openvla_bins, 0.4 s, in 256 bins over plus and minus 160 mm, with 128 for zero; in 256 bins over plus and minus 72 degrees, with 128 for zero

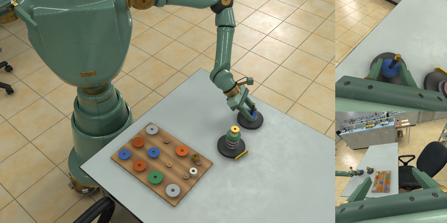R -394 -197 884, 74 67 5, -51 62 -60, 110. L 350 7 1421, 66 69 31, -42 67 -62, 46. Base. Camera 1106, 0 -67 -74

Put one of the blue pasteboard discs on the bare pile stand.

128 128 128 128 128 128 255 128 128 128 128 128 128 139 128 128 128
